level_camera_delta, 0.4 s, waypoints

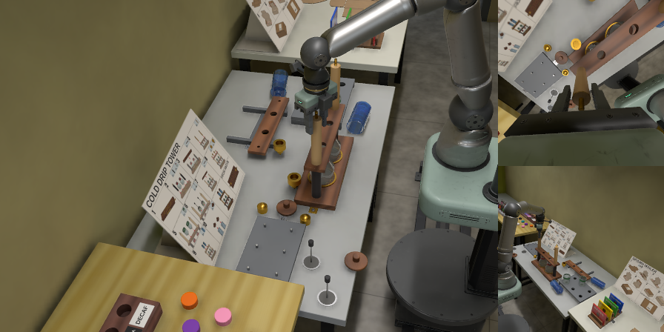R 104 925 1163, 0 100 0, 78 0 62, 40. Camera 1217, -6 67 74, 100 8 0

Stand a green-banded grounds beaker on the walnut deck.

R500501500500402500500
